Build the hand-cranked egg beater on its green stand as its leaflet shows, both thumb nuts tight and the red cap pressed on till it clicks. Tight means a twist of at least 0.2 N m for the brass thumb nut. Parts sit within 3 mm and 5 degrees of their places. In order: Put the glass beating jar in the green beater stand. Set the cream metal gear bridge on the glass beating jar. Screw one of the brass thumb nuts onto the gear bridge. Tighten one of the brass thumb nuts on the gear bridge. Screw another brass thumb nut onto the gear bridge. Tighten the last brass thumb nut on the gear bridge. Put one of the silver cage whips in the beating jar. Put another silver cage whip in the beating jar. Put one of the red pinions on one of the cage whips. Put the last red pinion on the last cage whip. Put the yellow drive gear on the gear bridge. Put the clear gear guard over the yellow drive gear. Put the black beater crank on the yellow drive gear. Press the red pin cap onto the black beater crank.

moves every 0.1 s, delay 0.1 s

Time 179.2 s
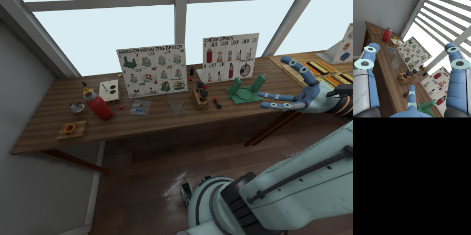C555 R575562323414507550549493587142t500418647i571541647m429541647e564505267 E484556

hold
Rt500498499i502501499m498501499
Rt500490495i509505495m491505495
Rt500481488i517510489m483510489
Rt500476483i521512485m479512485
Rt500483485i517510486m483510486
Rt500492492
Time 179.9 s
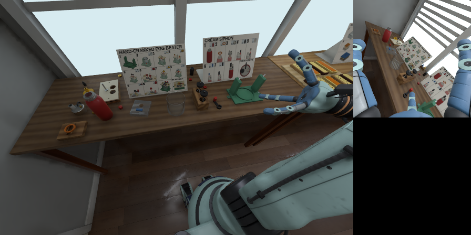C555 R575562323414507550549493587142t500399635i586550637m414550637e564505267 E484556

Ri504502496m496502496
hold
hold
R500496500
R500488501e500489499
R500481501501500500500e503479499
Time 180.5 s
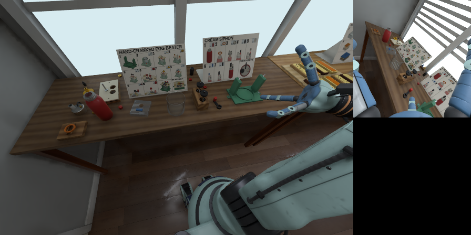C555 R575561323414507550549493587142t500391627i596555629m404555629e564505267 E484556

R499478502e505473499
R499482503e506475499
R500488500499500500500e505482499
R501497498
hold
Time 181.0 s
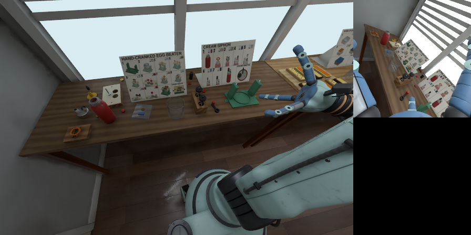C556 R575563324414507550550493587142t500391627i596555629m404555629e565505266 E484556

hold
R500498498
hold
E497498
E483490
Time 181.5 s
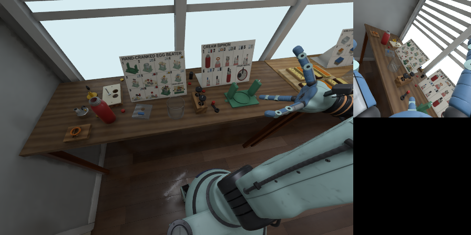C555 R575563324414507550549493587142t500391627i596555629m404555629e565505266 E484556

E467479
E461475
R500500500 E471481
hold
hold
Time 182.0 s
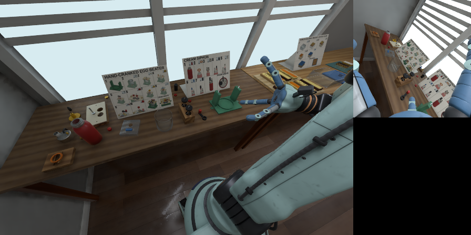C550 R561564332408507537537493593142t500391627i596555629m404555629e560506274 E476551

hold
hold
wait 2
R493505503502499491500t500507506i493496505m507496505
R485511506504499482500t500512510i488494508m512494508
R474517508507497472500t500511509i490494507m510494507
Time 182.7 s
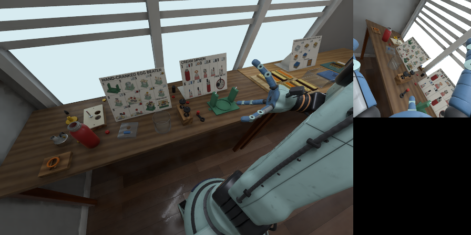C550 R558566333407511535534490594142t500393629i594554630m406554630e557506274 E475550

R466523511508493464500t500513509i491495507m509495507
R459529514509488459500t500512508i489493509m511494509
R455533514510483458500t500511507i489494508m511494508
R451535513510478459500t500509506i488493507m512493507
R449535511510475463500t500508503i488493503m512493503
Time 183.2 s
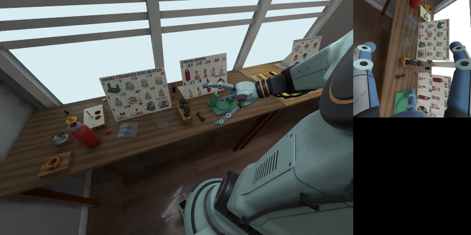C550 R536583340429567524494460592142t500414644i575543644m424544644e539504260 E475550

R448533505513472466500t500507502i490494502m510494502
R448532499517472469500t500506500i495497500m505497500
R454526491522475475500t500505500i498499500m502498500
R464519487523480482500t500502500i496498501m504497501
R476512487519486488500t500505503i485492503m515492503
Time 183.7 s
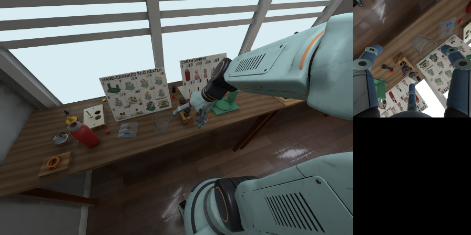C550 R511600340465590525432457560132t500425647i564537647m436537647e543504249 E475550

R485508491513491493500t500501500i499500500m501500500
R493504496507495497500t500507501i493496501m507496501
Rt500500498i507504498m493504498
R499501499
hold
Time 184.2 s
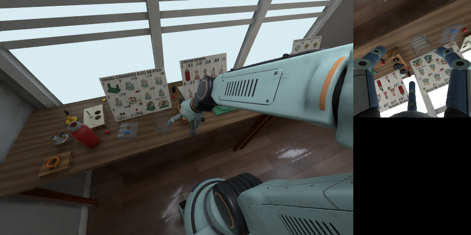C550 R505603337470588536422455543121t500429648i558534648m442534648e548505242 E475550

R500500500
Rt500499500 B501500500
B507498499
Ri501500500 B518494496
B530489493
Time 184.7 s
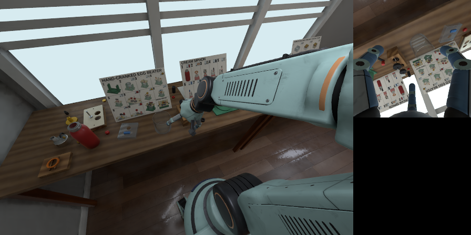C549 R505603337470588536422455543129t500427647i562536647m438536647e548505243 E475550

B542485491
B551482490
B557480489
B558479488
B558479488
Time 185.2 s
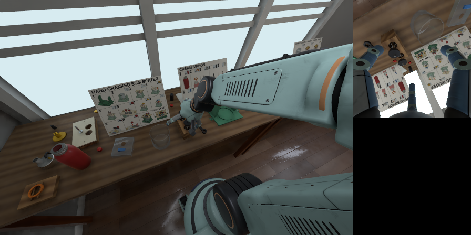C550 R505603337470588536422455544130t500427647i563536647m438536647e549505239 E475550

B554481489
B549483490
B539486492
B527490494
B514495497
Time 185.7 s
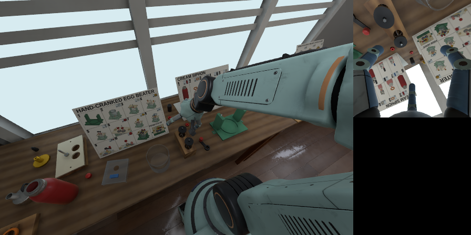C550 R505603337470588536422455544130t500427647i563536647m438536647e548505240 E475550

hold
hold
hold
hold
hold
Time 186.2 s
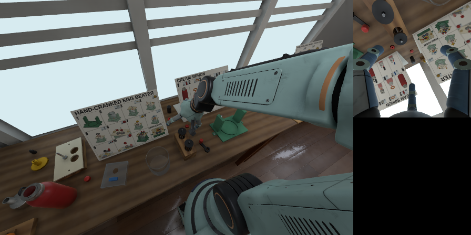C550 R505603337470588536422455544130t500427647i563536647m437536647e548505243 E475550

hold
hold
R494502492501494497500
R488504485501488493500
R480507475500480488500
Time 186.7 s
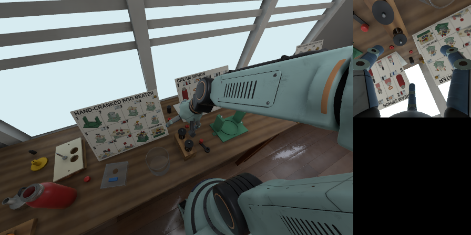C550 R503604335470589535418458538130t500427647i563536647m437536647e549505242 E475550

R474510468500474485500
R469512462498469484500
R465514457495464482500
R465517457492463482500
R466521459490464483500
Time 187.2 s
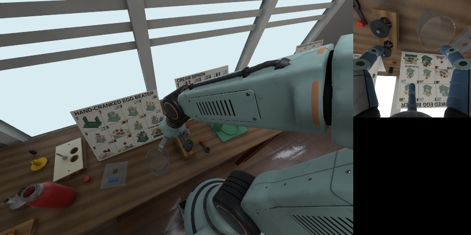C550 R488610315484597519402486489130t500427647i563536647m437536647e553504250 E475550

R471525466489470486500
R479527475489478490500
R488524485492487494500
R496519494496495498500
R500510498
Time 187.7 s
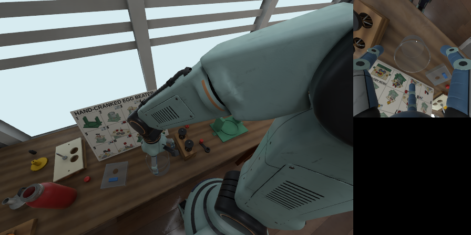C550 R477623301501600501413501450130t500427647i563536647m437536647e536505266 E475550

hold
R500500500
hold
hold
R500500500500499500500
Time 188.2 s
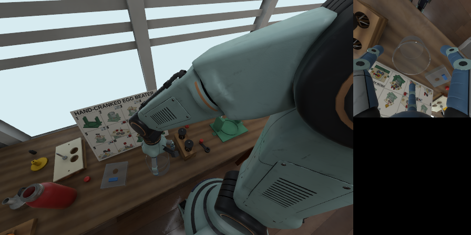C550 R477625301500600500413500450130t500427647i563536647m437536647e534505267 E475550

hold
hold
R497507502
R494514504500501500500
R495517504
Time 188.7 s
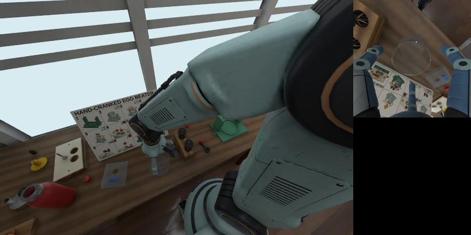C550 R477626301500600500414500449130t500427647i563536647m437536647e533505268 E475550

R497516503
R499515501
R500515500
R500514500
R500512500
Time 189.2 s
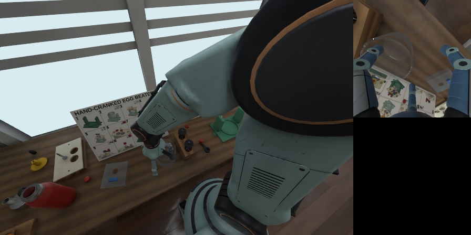C550 R475635302500600500413500450130t500427647i563536647m437536647e525507273 E475550

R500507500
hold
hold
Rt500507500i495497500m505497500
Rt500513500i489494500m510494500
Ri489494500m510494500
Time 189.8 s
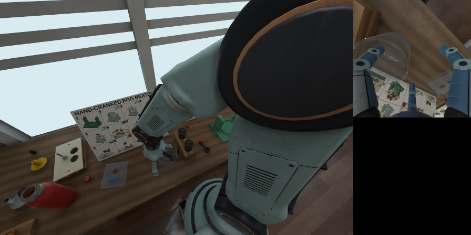C550 R475638302500600500413500450123t500431647i561535647m440535647e523508274 E475550

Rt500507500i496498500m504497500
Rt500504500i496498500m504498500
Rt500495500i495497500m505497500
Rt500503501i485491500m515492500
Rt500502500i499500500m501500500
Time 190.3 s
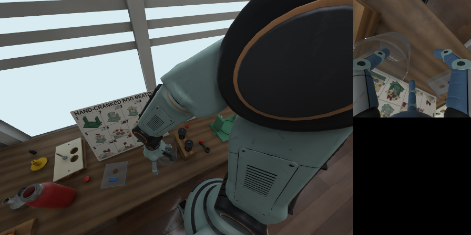C550 R475638302500600500413500450102t500438647i550529647m451528647e523508274 E475550

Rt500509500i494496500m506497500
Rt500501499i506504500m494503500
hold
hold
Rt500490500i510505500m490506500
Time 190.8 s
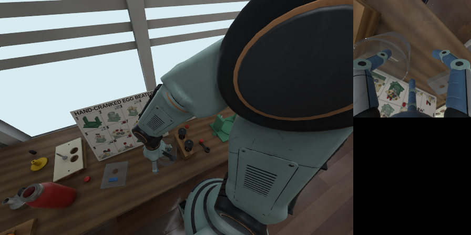C550 R475638302500600500413500450096t500443647i548528647m452527647e523508274 E475550

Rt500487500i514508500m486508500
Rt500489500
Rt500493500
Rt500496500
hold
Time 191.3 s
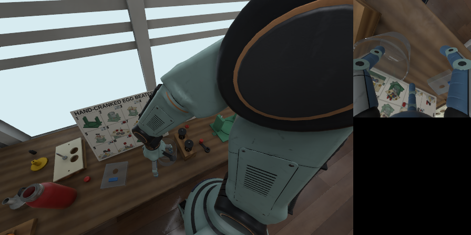C550 R475638302500600500413500450128t500428647i563536647m438536647e523508274 E475550

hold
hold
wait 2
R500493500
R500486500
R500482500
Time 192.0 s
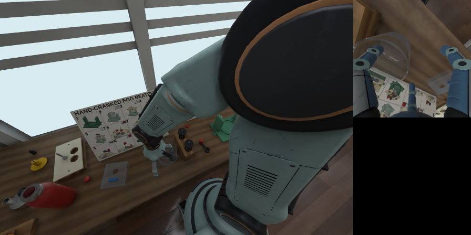C550 R475637302500600500413500450130t500427647i563536647m437536647e524508273 E475550

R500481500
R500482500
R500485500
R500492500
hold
